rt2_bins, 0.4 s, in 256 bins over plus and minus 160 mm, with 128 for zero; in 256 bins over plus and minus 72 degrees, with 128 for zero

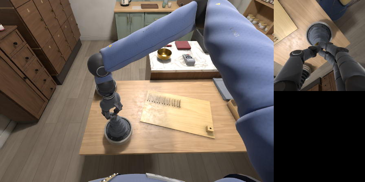R 500 134 1075, 0 0 -100, -67 74 0, 0, tips 0 -6 175, 15 6 177, -15 7 177. Base. Head 0 50. Camera 133 -3 1727, 64 0 -77, 0 -100 0

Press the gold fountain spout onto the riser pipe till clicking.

0 129 128 134 128 128 128 255 128 128 128 128 128 128 128 128 128 128 128 128 128 128
